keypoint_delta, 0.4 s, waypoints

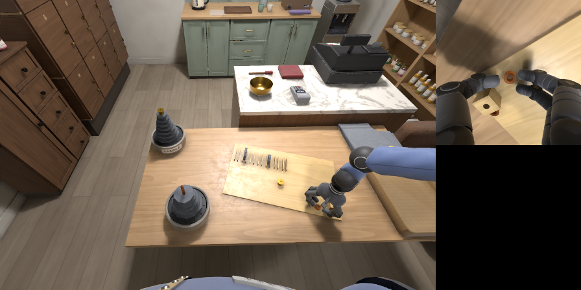R 467 901 374, 0 100 0, -66 0 75, 30, tips 0 -27 159, 15 25 160, -15 26 160. Base. Head 0 50. Camera 1727, 0 77 64, 100 1 0

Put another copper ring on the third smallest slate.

R499517500503500497497500504t500500500i500499500m500500500 B500500500
